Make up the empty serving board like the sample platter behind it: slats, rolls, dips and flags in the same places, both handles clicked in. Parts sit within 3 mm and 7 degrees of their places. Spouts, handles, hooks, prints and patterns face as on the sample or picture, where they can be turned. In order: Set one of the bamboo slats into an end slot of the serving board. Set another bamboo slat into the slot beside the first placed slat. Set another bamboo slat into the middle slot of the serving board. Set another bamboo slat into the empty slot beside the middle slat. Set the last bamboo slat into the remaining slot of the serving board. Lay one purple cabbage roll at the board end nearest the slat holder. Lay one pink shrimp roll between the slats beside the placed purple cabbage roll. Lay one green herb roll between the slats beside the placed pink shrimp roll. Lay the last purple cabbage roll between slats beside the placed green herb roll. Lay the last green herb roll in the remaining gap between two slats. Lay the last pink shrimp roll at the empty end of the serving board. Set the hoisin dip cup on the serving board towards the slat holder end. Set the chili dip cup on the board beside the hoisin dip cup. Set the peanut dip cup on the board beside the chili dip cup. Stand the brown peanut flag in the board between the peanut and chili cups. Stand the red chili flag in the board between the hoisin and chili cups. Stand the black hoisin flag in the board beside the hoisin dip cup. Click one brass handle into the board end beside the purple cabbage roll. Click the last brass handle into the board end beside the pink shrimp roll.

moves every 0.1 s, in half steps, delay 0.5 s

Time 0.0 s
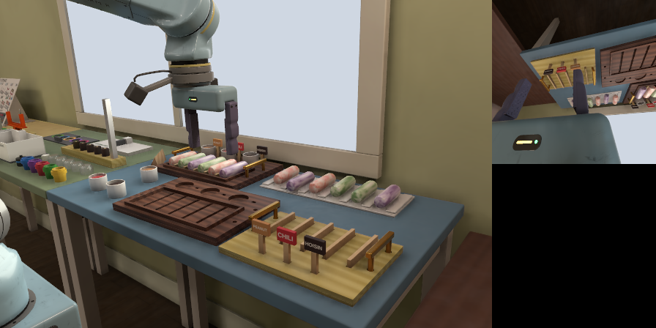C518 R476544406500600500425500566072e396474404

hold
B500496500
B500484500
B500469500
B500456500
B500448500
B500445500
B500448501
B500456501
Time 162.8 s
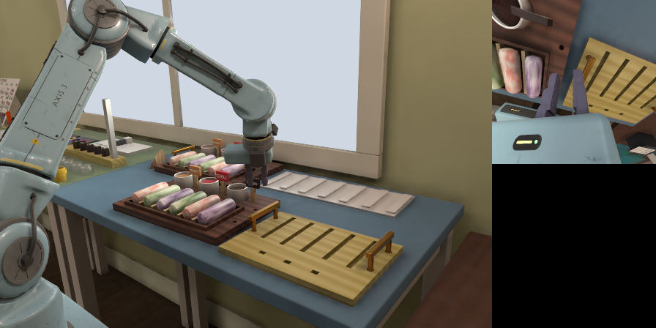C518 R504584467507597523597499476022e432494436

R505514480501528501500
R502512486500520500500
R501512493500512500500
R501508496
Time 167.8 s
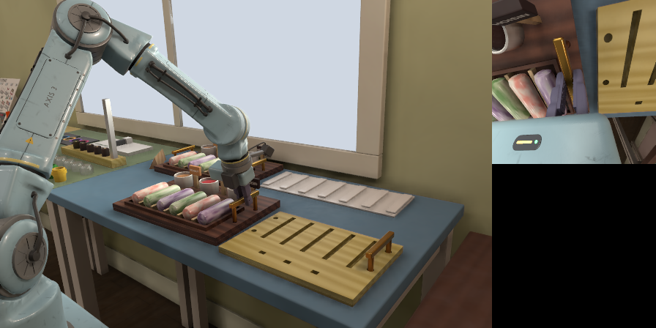C518 R494596468516596521578501438011e422497443

R499522501496500502500
hold
hold
R500516500500500500500
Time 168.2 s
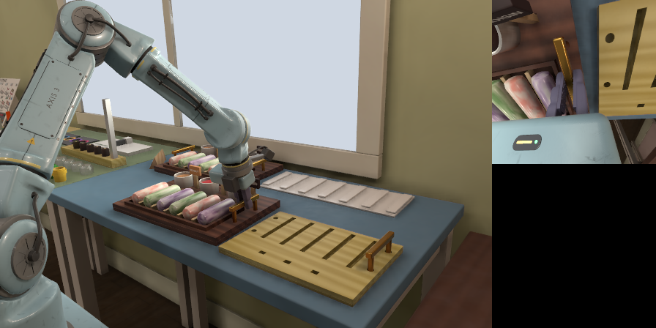C518 R494598468515596521578501438011e424498444

R500508500
R500504500
R501498499
hold
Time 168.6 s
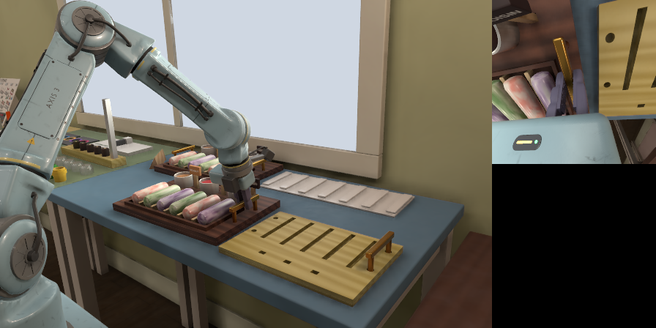C518 R494598468515597521578501438011e423498445

hold
R500498500500500500511
hold
hold
R500500500
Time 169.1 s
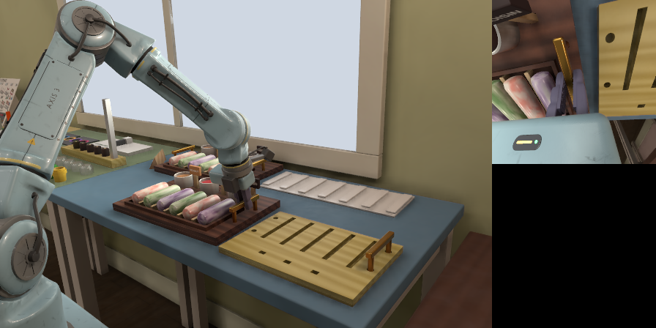C518 R494598468515596521578501438011e423498444

R500498500
R501490499
R503480497
R503474497
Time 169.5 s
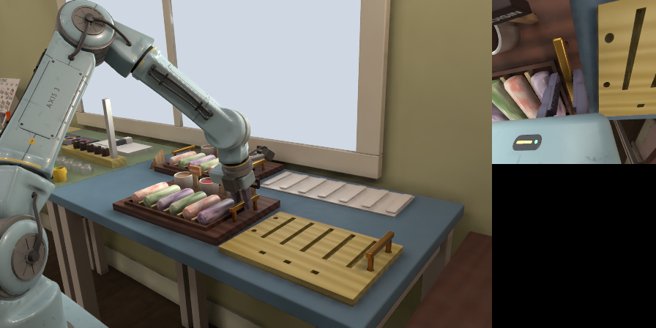C518 R494598468516596521578501438022e423497444

R503472497
R512470490
R525468477
R544472459500502500500
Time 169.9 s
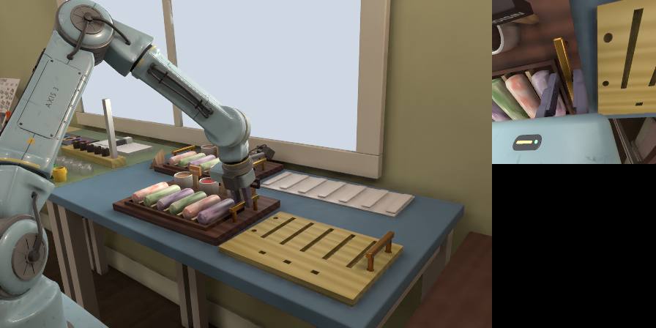C518 R494595468516596521578501438022e423496443

R559476446
R570484437500502500500
R571490432
R574492430499502499500
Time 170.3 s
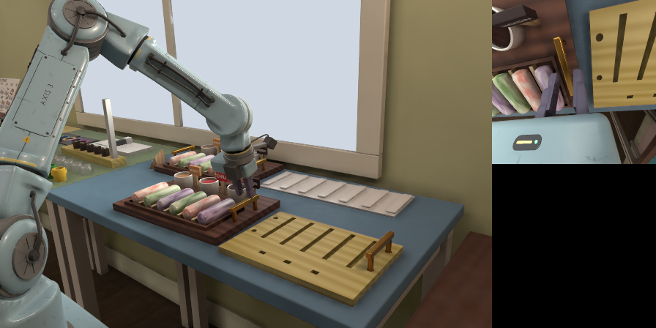C518 R496589466515596521578501438022e422495441

R574494430
R574498432500502500500
R574502432
R573504431500502500500
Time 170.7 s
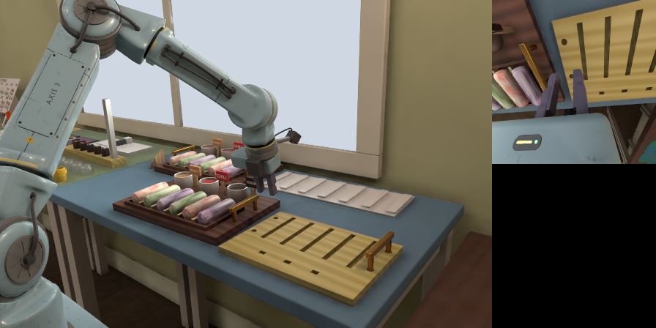C518 R510585454516596521577501437022e430493436

R573506431
R574510432500502500500
R573512434
R567516437499502499500
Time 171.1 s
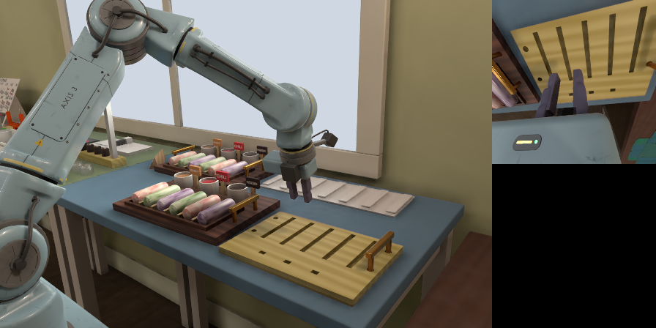C518 R526584439516596521576501436022e444496432

R560522444
R545528457500502500500
R529532472
R512532490
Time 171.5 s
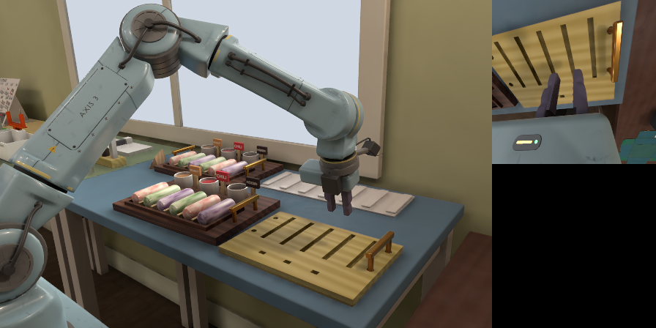C518 R543585424516596521576501435022e459502426

R503532500
R496530504
R496524504
R497514503
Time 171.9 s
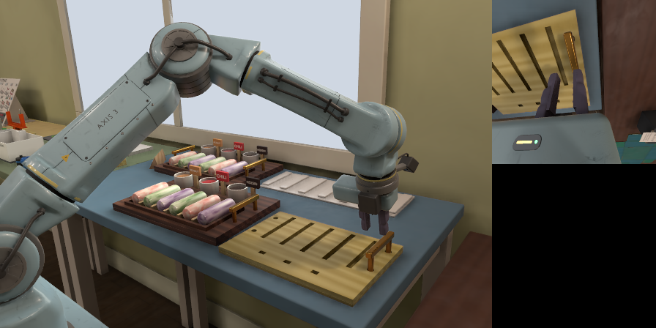C518 R555591413516597520575501434022e472510420

hold
hold
hold
R500500500500500500478
